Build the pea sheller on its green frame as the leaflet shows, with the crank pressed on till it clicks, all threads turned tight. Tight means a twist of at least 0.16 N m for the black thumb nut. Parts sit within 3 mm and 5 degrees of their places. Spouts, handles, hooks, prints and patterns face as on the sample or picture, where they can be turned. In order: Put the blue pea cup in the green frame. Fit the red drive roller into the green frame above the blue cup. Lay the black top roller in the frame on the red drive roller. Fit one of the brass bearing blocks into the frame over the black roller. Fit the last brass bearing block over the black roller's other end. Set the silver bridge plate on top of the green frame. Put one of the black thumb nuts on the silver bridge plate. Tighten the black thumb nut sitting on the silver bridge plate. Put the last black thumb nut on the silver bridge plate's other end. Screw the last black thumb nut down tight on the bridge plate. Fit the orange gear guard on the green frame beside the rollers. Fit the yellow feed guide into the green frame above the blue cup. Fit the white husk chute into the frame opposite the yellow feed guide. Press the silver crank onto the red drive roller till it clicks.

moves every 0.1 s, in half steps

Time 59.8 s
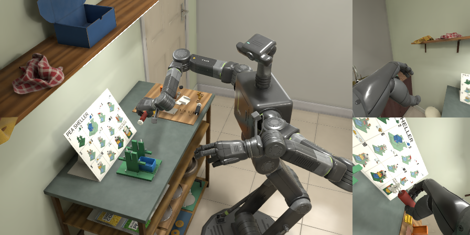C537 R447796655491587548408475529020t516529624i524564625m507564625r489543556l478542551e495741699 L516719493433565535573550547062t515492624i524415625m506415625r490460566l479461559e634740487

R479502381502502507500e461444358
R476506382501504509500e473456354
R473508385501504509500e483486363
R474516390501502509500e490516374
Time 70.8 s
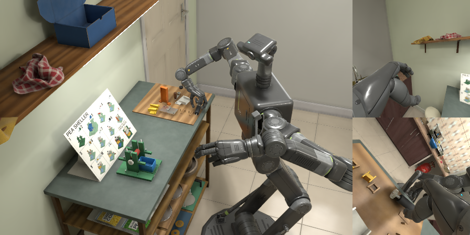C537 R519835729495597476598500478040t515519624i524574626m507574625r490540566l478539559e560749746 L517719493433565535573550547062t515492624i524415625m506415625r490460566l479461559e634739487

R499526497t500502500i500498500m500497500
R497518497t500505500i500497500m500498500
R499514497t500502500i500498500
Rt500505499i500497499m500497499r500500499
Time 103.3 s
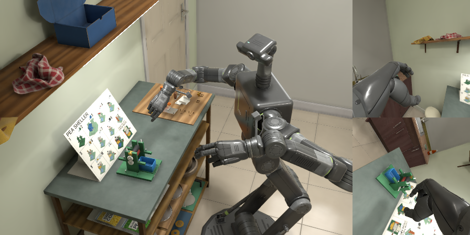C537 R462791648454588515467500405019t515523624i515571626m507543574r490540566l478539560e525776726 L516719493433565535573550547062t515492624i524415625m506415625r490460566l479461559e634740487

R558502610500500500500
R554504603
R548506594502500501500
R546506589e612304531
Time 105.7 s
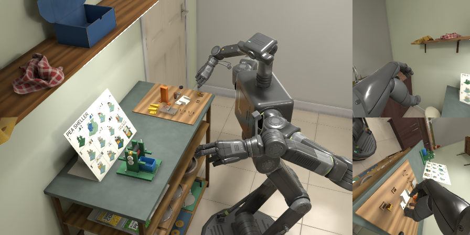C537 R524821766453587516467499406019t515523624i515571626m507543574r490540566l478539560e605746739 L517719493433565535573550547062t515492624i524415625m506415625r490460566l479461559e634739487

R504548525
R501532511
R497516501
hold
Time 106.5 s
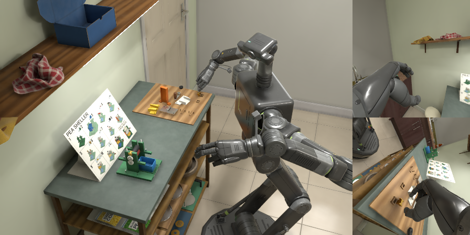C537 R525828770453587517466500406019t515523624i515571626m507543574r490540566l478539560e602750740 L517719493433565535573550547062t515492624i524415625m506415625r490460566l479461559e634739487

R494512498
R492522499e493518502
R490530499e488526504
R492534499
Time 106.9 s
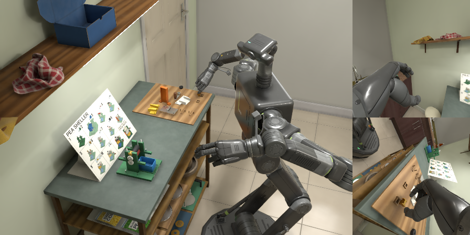C537 R524832770453587517466500406019t515523624i515571626m507543574r490540566l478539560e600753741 L517719493433565535573550547062t515492624i524415625m506415625r490460566l479461559e634739487

R492528499
R496522501t500501500i500498500
R496516501t500504499i500495499m500500499r500501499l501501499
R498510499t500501500i500498500m500500501r499500500l501500500
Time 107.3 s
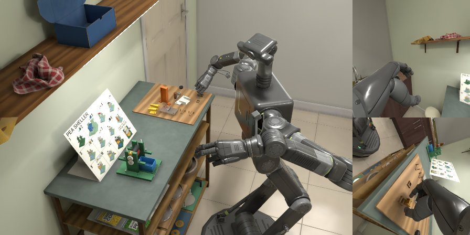C537 R523838770453587517466500406017t515524624i515569625m507543574r490540565l479539559e598756741 L517719493433565535573550547062t515492624i524415625m506415625r490460566l479461559e634739487

Rt500502500i500498500m499500500
Rt500502500i500497500m500500498r500500498l500500498
Rt500503500m500501500r500500501l500501500
Rt500503500i500496500r500500501l500500501
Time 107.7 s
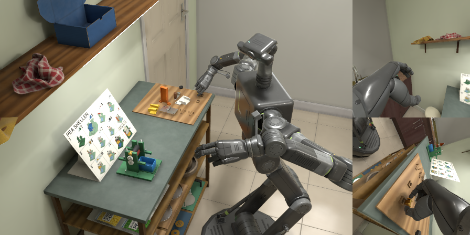C537 R523838770453587517466500406012t515527624i516566625m506543573r490540565l479539559e598756741 L517719493433565535573550547062t515492624i524415625m506415625r490460566l479461559e634739487

Rt500503500i500496500m500500502
Rt500503500i500496500
Rt500503500i500496500
Rt500503500i500496500
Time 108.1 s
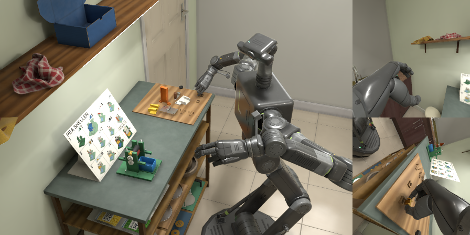C537 R523838770453587517466500406008t515530624i516562626m506543575r490540566l479539560e598756741 L517719493433565535573550547062t515492624i524415625m506415625r490460566l479461559e634739487

Rt500501500i500498499
Rt500503499i500496498m500500497r500501498l500501498
Rr500500497l501500497
Rt500505499m500500497r500500497l501500497
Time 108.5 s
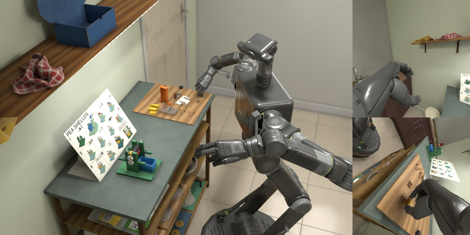C537 R523838770453587517466500406007t515530624i516561625m507543572r490540564l479539558e598756741 L517719493433565535573550547062t515492624i524415625m506415625r490460566l479461559e634739487

Ri500496500m500500497r500500497l501500498
Rm500500497l500501498
Rr500501498
hold
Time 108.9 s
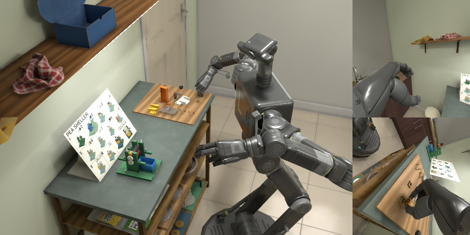C537 R523838770453587517466500406007t515530624i515561626m507544569r490541561l479540555e598756741 L517719493433565535573550547062t515492624i524415625m506415625r490460566l479461559e634739487

hold
hold
R497500497
hold
R497500497
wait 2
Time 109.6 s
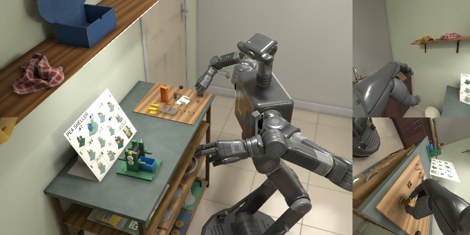C537 R522838770453587517466500406007t515530624i515561626m507544569r490541561l479540555e598756741 L517719493433565535573550547062t515492624i524415625m506415625r490460566l479461559e634739487

R498488499
R497472497
R496448492
R491428484
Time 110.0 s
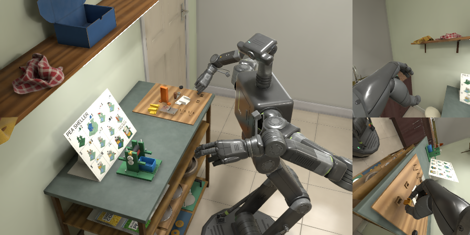C537 R522834769453587517466500406007t515530624i515561626m507544569r490541561l479540555e599753741 L517719493433565535573550547062t515492624i524415625m506415625r490460566l479461559e634739487

R481416464497500501500e528460491 Le503500503
R467414442e527460490
R456422424497498501500e522464491
R451432414496498501500
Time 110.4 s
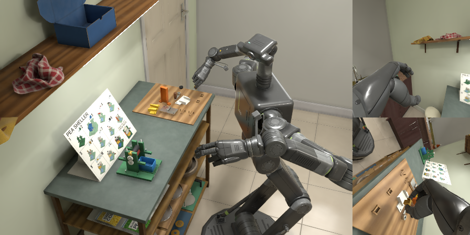C537 R517818760453587516466499406007t515530624i515561626m507544569r490541561l479540555e604745739 L517719493433565535573550547062t515492624i524415625m506415625r490460566l479461559e634739487

R447444406
R446450404495500503500
R446454404495500503500
R446458404495500503500e486482504
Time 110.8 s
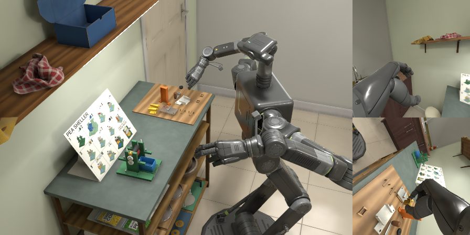C537 R507807741452587513467496406007t515530624i515561626m507544569r490541561l479540555e603738739 L517719493433565535573550547062t515492624i524415625m506415625r490460566l479461559e634739487

R445464401e477484507
R443468399495498503500
R442470398
R442472398
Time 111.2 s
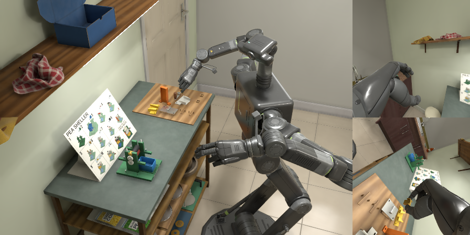C537 R497802724451587511467494406007t515530624i515561626m507544569r490541561l479540555e596734741 L517719493433565535573550547062t515492624i524415625m506415625r490460566l479461559e634739487

R442474398497500501500
R443476399495500503500
R443478399495500503500e427488511
R442480396495500503500e416496510
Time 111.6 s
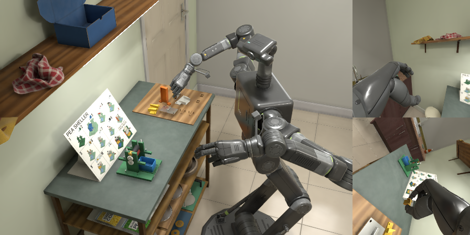C537 R485796702450586509467491406007t515530624i515561626m507544569r490541561l479540555e582730744 L517719493433565535573550547062t515492624i524415625m506415625r490460566l479461559e634739487

R441482394e410508510
R441484394496500501500e403522505
R442488396496500501500e402554503
R442490396496500501500
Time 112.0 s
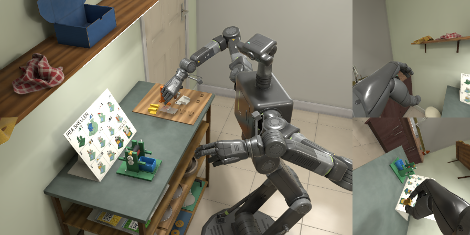C537 R474794681450586507468489406007t515530624i515561626m507544569r490541561l479540555e563735745 L517719493433565535573550547062t515492624i524415625m506415625r490460566l479461559e634739487

R440488397495500503500
R439492399
R441494400497500503500
R442496398497500503500e391594442
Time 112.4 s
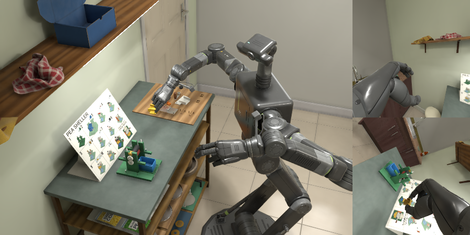C537 R463792664450586505468487406007t515530624i515561626m507544569r490541561l479540555e542757741 L517719493433565535573550547062t515492624i524415625m506415625r490460566l479461559e634739487

R442500396495500503500e395576431
R441504394495500503500
R442512396495500503500
R443516399495500503500
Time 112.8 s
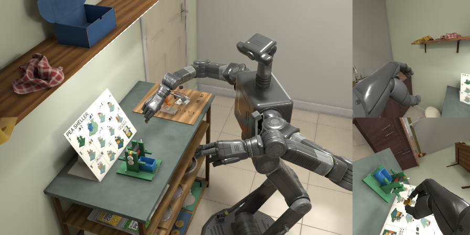C537 R451793640448586502468483407007t515530624i515561626m507544569r490541561l479540555e522772726 L517719493433565535573550547062t515492624i524415625m506415625r490460566l479461559e635739487

R448524409
R453530419497498503500e453556419
R465536440e477562431
R477536461497500501500t502504499m500500499e494558447
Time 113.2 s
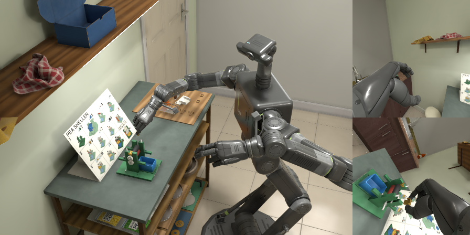C537 R441799624447585500469481407007t515530624i515561626m507544569r490541561l479540555e512783710 L516719492433565535573550547062t515492624i524415625m506415625r490460566l479461559e635739487

R489530484e502536469
R496522494
hold
R499504502
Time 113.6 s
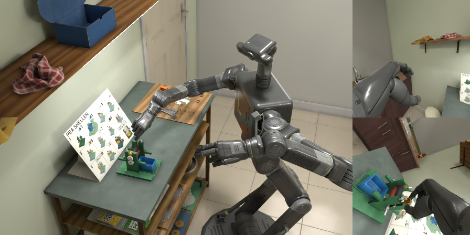C537 R440803621447585500469480407007t516530624i515561626m507544568r490541561l479540555e513788706 L516719493433565535573550547062t515492624i524415625m506415625r490460566l479461559e635739487

hold
hold
Rt499504499
hold
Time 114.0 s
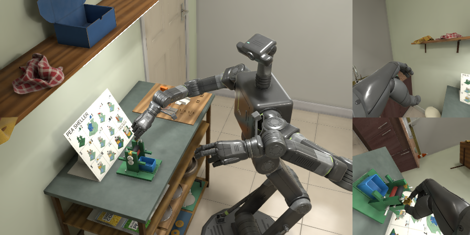C537 R440804621447585500469480407007t516530624i515561626m507544568r490541561l479540555e513788706 L516719493433565535573550547062t515492624i524415625m506415625r490460566l479461559e635739487

R499498504
R498498506
hold
hold
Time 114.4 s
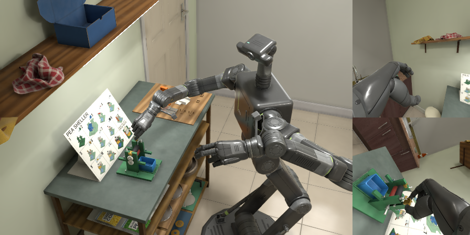C537 R440803622447585500469480407007t515530624i515561626m507544568r490541561l479540555e513788707 L516719493433565535573550547062t515492624i524415625m506415625r490460566l479461559e635739487

hold
R501500503499496496500
R501500503498494493500
R501502504
R499506504499498497500
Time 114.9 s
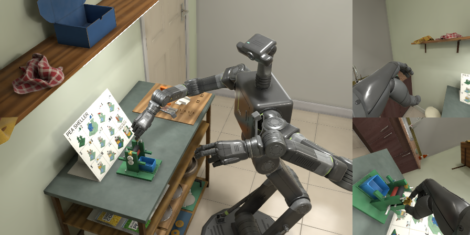C537 R440804622449586498471481406007t515530624i515561626m507544568r490541561l479540555e513787707 L516719493433565535573550547062t515492624i524415625m506415625r490460566l479461559e635739487

R499510502
R499510502
R499512502
R499514502
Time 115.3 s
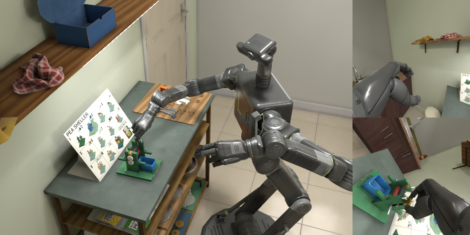C537 R440806622450587497471481406007t515530624i515561626m507544568r490541561l479540555e513788707 L516719493433565535573550547062t515492624i524415625m506415625r490460566l479461559e635739487

R499514502
R500510500503500499500
R499504497505500497500
R497500497509500497500
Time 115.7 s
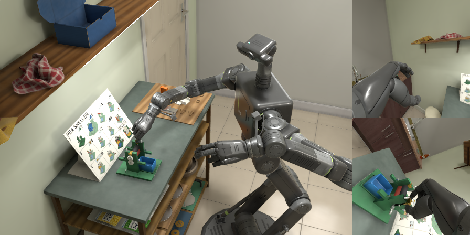C537 R440808622450587498471482406007t515530624i515561626m507544568r490541561l479540555e513788706 L516719493433565535573550547062t515492624i524415625m506415625r490460566l479461559e635739487

R495502496512500496500
R495502496514500496500
R497504497516500495500
R499504497519500494500
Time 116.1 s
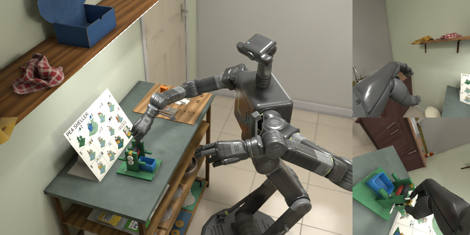C537 R440808621453588507471492405007t515530624i515561626m507544568r490541561l479540555e510787703 L516719493433565535573550547062t515492624i524415625m506415625r490460566l479461559e635739487

R498506499515500494500
R498506499508500496500
R499508504
R499510504
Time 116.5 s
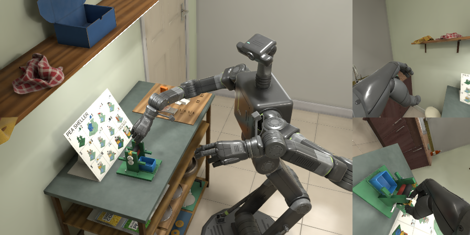C537 R440810621455589513471499404007t515530624i515561626m507544568r490541561l479540555e507786700 L516719492433565535573550547062t515492624i524415625m506415625r490460566l479461559e635739487

hold
hold
R499500502
hold
hold
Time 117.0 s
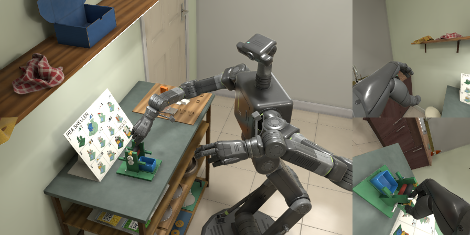C537 R440811621455589513471499404007t515530624i515561626m507544568r490541561l479540555e508786701 L516719493433565535573550547062t515492624i524415625m506415625r490460566l479461559e635739487

hold
Rt500502500i501498499
Rt500499500i500499500
Ri500501500
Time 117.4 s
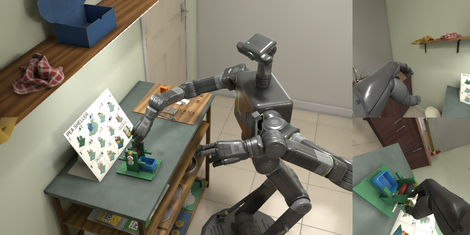C537 R440811621455589513471499404008t515529624i516561626m507544568r490541561l479540555e508786701 L516719493433565535573550547062t515492624i524415625m506415625r490460566l479461559e635739487

Rt500498500i499502500
Rt500498500i499503500
Rt500497500i499503500
Ri499504500
Rt501500500i500504500
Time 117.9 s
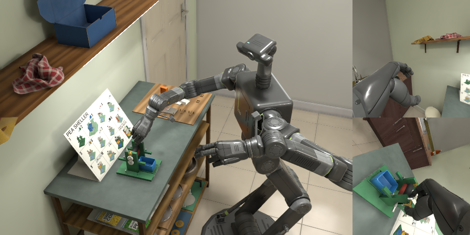C537 R440811621455589513471499404013t515526624i515565626m507544568r490541561l479540555e508786701 L516719493433565535573550547062t515492624i524415625m506415625r490460566l479461559e635739487

Rt500501500i500502500
hold
hold
hold
R499492502
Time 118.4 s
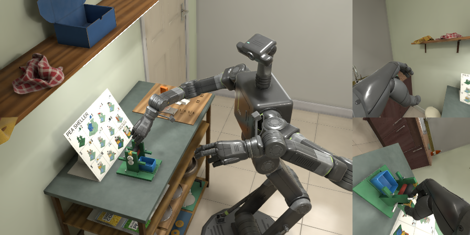C537 R440811621455589513471499404013t515527624i515566626m507544568r490541561l479540555e508786701 L516719493433565535573550547062t515492624i524415625m506415625r490460566l479461559e635739487

R502482501
R505464504i500502500m500500502r500500501l500500501
R511446510t500499500r500500502l500500502e490474509
R518436534501492498500i500501500m500501503r500499503e499464534
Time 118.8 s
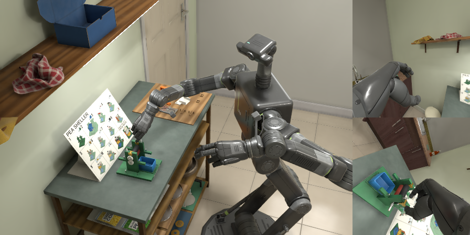C537 R442803622455588513471499404014t515527624i515568626m507544570r490541562l478540557e507784701 L516719492433565535573550547062t515492624i524415625m506415625r490460566l479461559e635739487

R526444568501476498500m500500502r500499503l500500502
R532460599499460496500m500500502r500500502
R535476615500454494500m499500502r500500502
R534486617500452494500m499500502l500499501
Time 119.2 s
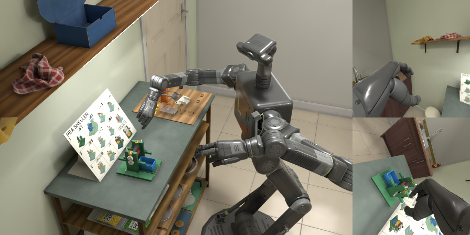C537 R447796637455589504492500400015t515526624i515568626m507544572r490540565l478540558e514776716 L516719493433565535573550547062t515492624i524415625m506415625r490460566l479461559e635739487

R534494617499454496500m500500502
R533500615499458496500
R532506618502460494500m500500501l501500501
R530510618502462494500
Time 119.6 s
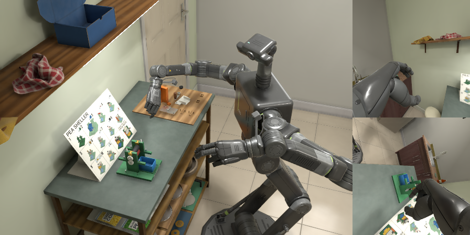C537 R455796661459591490524500403015t515526624i515568626m506543574r490540566l479539559e526771729 L517719493433565535573550547062t515492624i524415625m506415625r490460566l479461559e635739487

R532514618502462494500
R530516618501464496500
R530520618501464496500
R528524617502464494500
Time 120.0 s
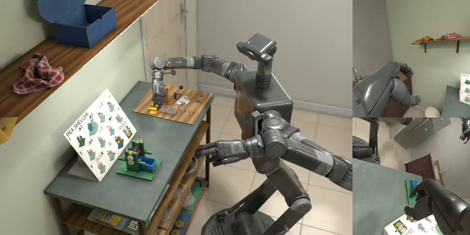C537 R461798681464591482544500410015t515526624i515568626m506543574r490540566l479539560e534766736 L517719493433565535573550547062t515492624i524415625m506415625r490460566l479461559e635739487

R529526613504462495500
R529530613504462495500
R529534613504462495500
R528540611504460495500
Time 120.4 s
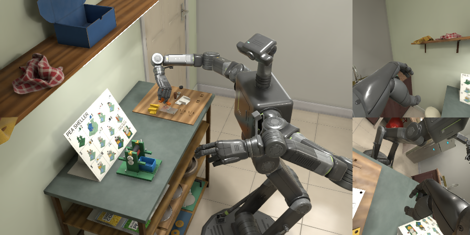C537 R469804705472593474567500426015t515526624i515568626m506543574r490540566l479539560e537764738 L517719493433565535573550547062t515492624i524415625m506415625r490460566l479461559e635739487

R527544608505458497500
R526552599506456496500
R522556590506456496500e471500486
R517560575505460497500e471494486
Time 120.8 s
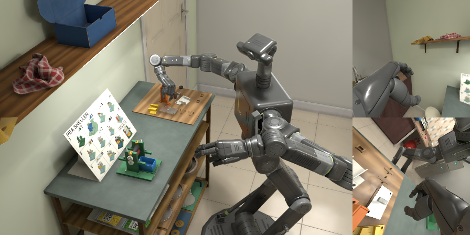C537 R474814724482594470586500449015t515526624i515568626m506543574r490540566l479539560e533765736 L517719493433565535573550547062t515492624i524415625m506415625r490460566l479461559e635739487

R513562561505474497500e477496488
R509562541504486499500
R505552523503496499500
R501534509
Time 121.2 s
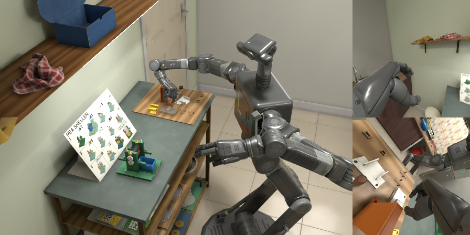C537 R476825731485594469590500456015t515526624i515568626m506543574r490540566l479539560e530766734 L517719493433565535573550547062t515492624i524415625m506415625r490460566l479461559e635739487

R499518502
hold
hold
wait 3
R497498497
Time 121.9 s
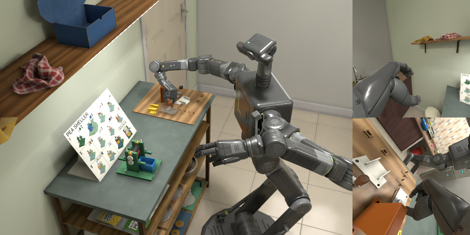C537 R476827732485594470590500456015t515526624i515568626m506543574r490540566l479539560e530766733 L517719493433565535573550547062t515492624i524415625m506415625r490460566l479461559e635739487

hold
hold
R499500497
hold
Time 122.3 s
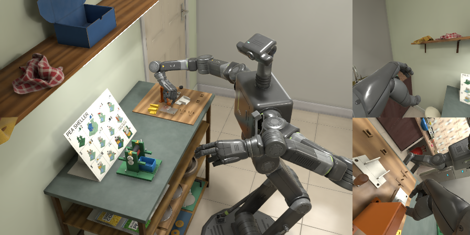C537 R476827731485594470590500456015t515526624i515568626m506543574r490540566l479539560e529766733 L517719493433565535573550547062t515492624i524415625m506415625r490460566l479461559e635739487

hold
R498506499
R497514497500498500500
R496526494
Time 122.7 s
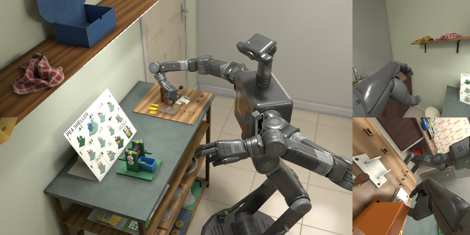C537 R476829731485594470590500457015t515526624i515568626m506543574r490540566l479539560e529767733 L517719493433565535573550547062t515492624i524415625m506415625r490460566l479461559e635739487

R496532494
R496534494
R497530497t500501500i500497499
R497522497t500502500i500496499
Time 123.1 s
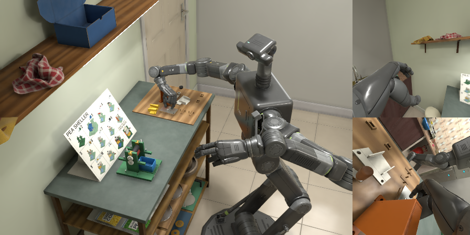C537 R475835730485594470590500457014t515527624i515567625m506543574r490540566l479539560e527770731 L517719493433565535573550547062t515492624i524415625m506415625r490460566l479461559e635739487

R499516497t499500500i500499500
R499508497t500501500i500499500
Rt500506499i500495499m500500499r500500498l500500499
R498500499t500499500i499500500m500500501r500501500l500499500
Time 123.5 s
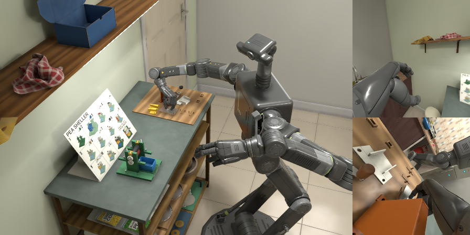C537 R475837730485594470590500457010t515529624i515565625m506543574r490540566l479539559e527771730 L517719493433565535573550547062t515492624i524415625m506415625r490460566l479461559e635739487

Rt500503499i500497499m500500499r500500499l500500499
Rt500501501i500499501m500500501r500500501l500500501
Rt500503501i500497501
Rt500503501i500497501
Rt500505500i501494500
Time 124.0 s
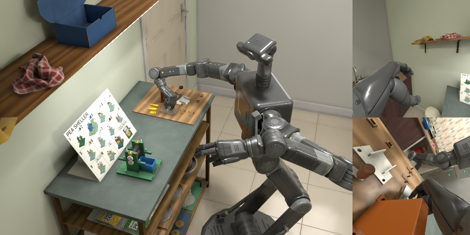C537 R475837730485594470590500457006t515531625i515562626m506543574r490540566l479539560e527771730 L517719493433565535573550547062t515492624i524415625m506415625r490460566l479461559e635739487

Rt500501500i501493500
Ri501493500
Rt500505498i500495498l500500499
Rt501511497i501493497m500500497r500500498l500500498
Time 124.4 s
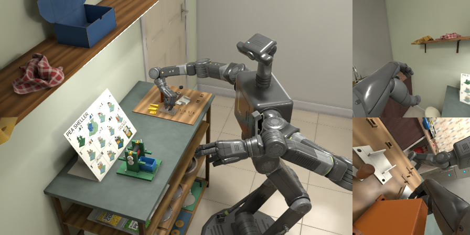C537 R475836730485594470590500457004t515531625i516557627m506543574r490540566l479539560e527771730 L517719493433565535573550547062t515492624i524415625m506415625r490460566l479461559e635739487

Rt501513497r500500497l501500497
Rt501508498i501496498m500500497r500500497
Rt500506498m500500497r500500497l501500497
Rm500500497
Rt500505499m500500497r500501498l500501498
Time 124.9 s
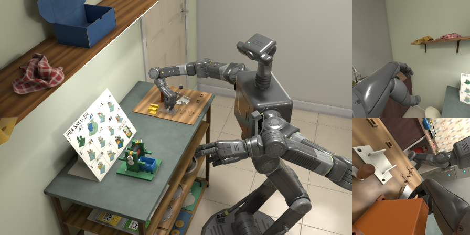C537 R475837730485594470590500457003t515533624i516559626m506544570r490540562l479539556e527771730 L517719493433565535573550547062t515492624i524415625m506415625r490460566l479461559e635739487

hold
hold
R498490499
R498478499
